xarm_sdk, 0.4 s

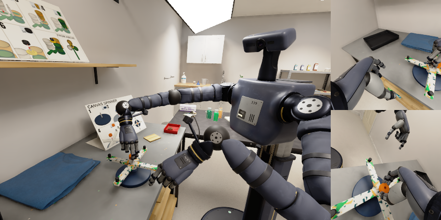R 652 -81 114, 0 0 -100, -14 99 0, 24, tips 15 28 124, 23 66 125, 6 68 125, -10 42 56, -22 42 51. L 569 141 152, 17 -47 -87, -94 -34 0, 55, tips 15 1 125, 15 -94 125, 6 -44 74, -10 -40 66, -22 -39 60. Camera 694 555 512, -28 -92 -28, -96 28 2
right.set_servo_cartesian([651.7, -81.4, 113.6, -180.0, 0.0, -172.2])
right.set_gripper_position(214)
right.move_thumb(15.3, 27.7, 123.8)
right.move_index(23.5, 65.9, 125.1)
right.move_middle(5.8, 67.8, 124.9)
right.move_ring(-10.0, 42.4, 56.0)
right.move_little(-21.9, 41.6, 51.1)
left.set_servo_cartesian([569.5, 141.5, 152.4, -180.0, -29.9, -69.9])
left.set_gripper_position(486)
left.move_thumb(14.9, 0.8, 124.5)
left.move_index(14.7, -94.3, 125.5)
left.move_middle(6.1, -43.8, 73.8)
left.move_ring(-10.1, -39.8, 65.9)
left.move_little(-21.6, -39.2, 59.8)

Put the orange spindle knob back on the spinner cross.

right.set_servo_cartesian([651.3, -81.3, 101.3, -180.0, -0.1, -171.7])
right.set_gripper_position(79)
right.move_thumb(17.2, 47.7, 117.8)
right.move_index(21.8, 56.0, 122.2)
right.move_middle(5.7, 58.0, 121.6)
right.move_ring(-10.6, 42.0, 56.5)
right.move_little(-21.2, 40.8, 51.8)
left.set_servo_cartesian([569.6, 141.4, 152.3, -180.0, -29.9, -69.9])
left.move_thumb(15.0, 1.1, 124.4)
left.move_index(14.8, -94.5, 125.4)
left.move_middle(6.1, -43.5, 73.6)
left.move_ring(-10.1, -39.9, 66.0)
left.move_little(-21.4, -39.2, 59.9)
